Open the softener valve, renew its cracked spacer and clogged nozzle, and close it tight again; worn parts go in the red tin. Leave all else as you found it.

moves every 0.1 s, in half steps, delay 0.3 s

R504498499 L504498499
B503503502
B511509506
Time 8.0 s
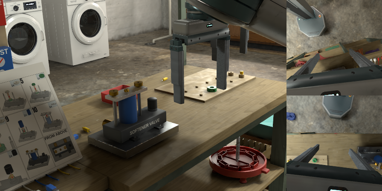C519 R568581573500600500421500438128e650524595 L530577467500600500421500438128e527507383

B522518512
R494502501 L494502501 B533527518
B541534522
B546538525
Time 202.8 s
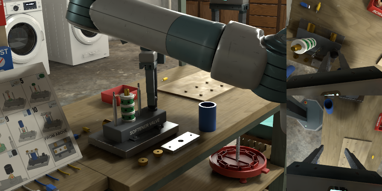C519 R572578602500600500427500568090e653523623 L503611555500600500532500595031e470525478

L500504500502656500500
L500504500502656500500
L500504500502654500500e496524501
L502504500502654500500
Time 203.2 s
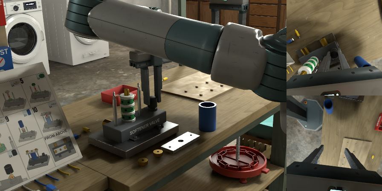C519 R572578602500600500427500568090e653522623 L502612554500600500591500541031e468529478

L502502500500656500500
L502502500500656500500
L502502500500656498500
L502502498500656498500e496520499
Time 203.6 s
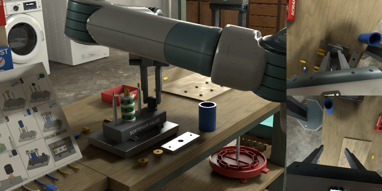C519 R572578602500600500427500568090e653523623 L502612554500600500592500461031e468532478

L502502498500656498500
L502502498500656500500
L504502499500656500500
L504502499500654500500
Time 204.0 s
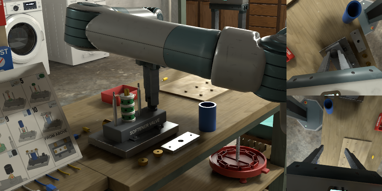C519 R571578602500600500427500568090e653523623 L502612555500600500533500406031e467535477

L504502499500654500500
L503502496500656500500e499518504
L503502496500656500500
L503502496500656500500
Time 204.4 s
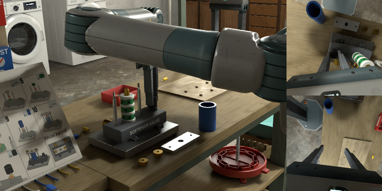C519 R571578602500600500427500568090e653523623 L502612555500600500453500412031e466538477

L503502496500648500500
L503502496500610500500
hold
hold
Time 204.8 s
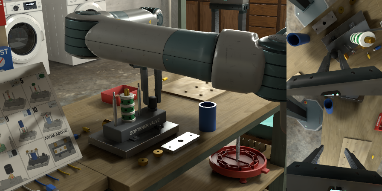C519 R572578602500600500427500568090e653522623 L502612555500600500403500474031e466540477

hold
L501502496500504500500
hold
hold
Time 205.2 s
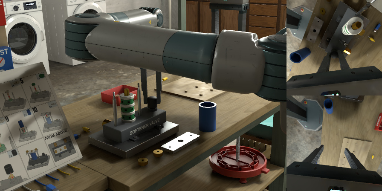C519 R572578602500600500427500568090e653523623 L502612555500600500401500511031e466542477

L500498498
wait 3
L501498496500500500513
hold
hold
